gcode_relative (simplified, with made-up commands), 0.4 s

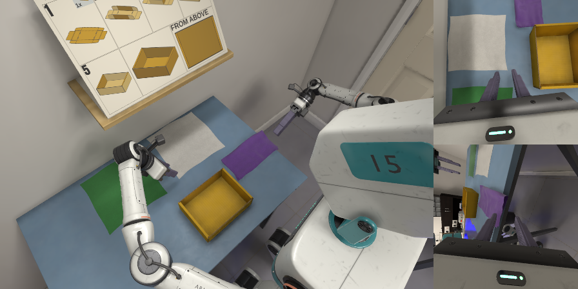R 440 -375 12, 6 83 -55, 6 -56 -83, 52. L 599 113 104, -4 -42 -91, -100 1 4, 35. Base. Camera 183 332 969, 36 -41 -84, -73 -69 2

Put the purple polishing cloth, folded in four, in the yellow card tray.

T1 G91 G1 X1.2 Y0.0 Z-3.6 A3.2 B4.1 C-3.1 S54.8
T2 G91 G1 X11.9 Y17.2 Z-2.0 A-0.8 B-1.9 C-5.2 S34.8
